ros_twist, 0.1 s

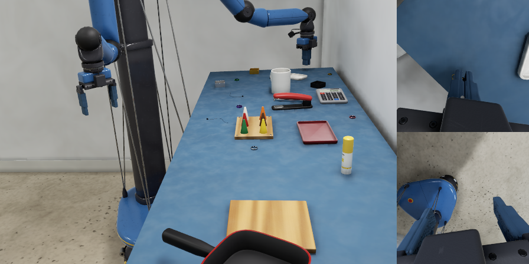R 331 -390 968, 0 0 -100, 0 -100 0, 94. L 290 714 904, 0 0 -100, -5 -100 0, 4. Base. Camera 1563 -890 1370, -75 54 -37, 61 79 -7

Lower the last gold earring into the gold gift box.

right_twist: {linear: {x: 0.000, y: 0.000, z: 0.000}, angular: {x: 0.00, y: 0.00, z: 0.00}}
right_gripper: {position: 0.094}
left_twist: {linear: {x: -0.107, y: -0.032, z: 0.135}, angular: {x: 0.00, y: 0.00, z: 0.00}}
left_gripper: {position: 0.000}
cmd_vel: {linear: {x: 0.000, y: 0.000}, angular: {z: 0.00}}
